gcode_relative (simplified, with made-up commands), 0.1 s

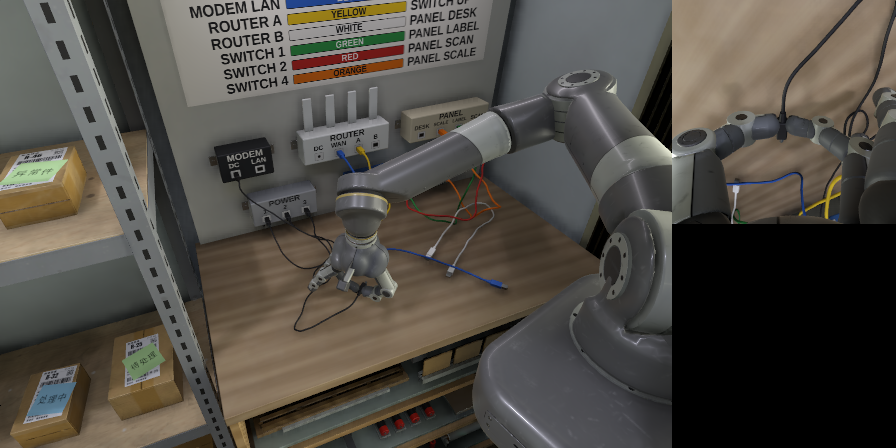R 521 51 52, 14 -9 -99, 87 49 8, 6, tips 0 -17 157, 30 102 173, 0 12 160, -30 97 176. Base. Camera 2 438 711, 68 -44 -59, -56 -82 -4

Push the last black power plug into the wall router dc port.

G91 G1 X-0.1 Y0.0 Z-9.8 A0.3 B0.2 C0.0 S0.0
